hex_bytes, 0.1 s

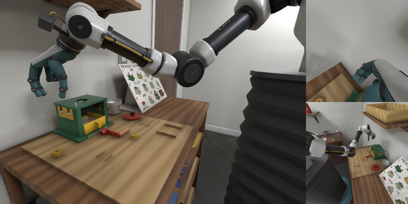R -292 103 406, -5 100 0, -99 -5 11, 49, tips 15 15 124, 24 79 125, 7 79 126, -10 41 66, -22 39 60. Base. Camera 303, 1 29 96, 100 -2 0

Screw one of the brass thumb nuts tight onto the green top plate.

8078008008008008007DC8008008008008008008008008008008008008008008007F77E8812
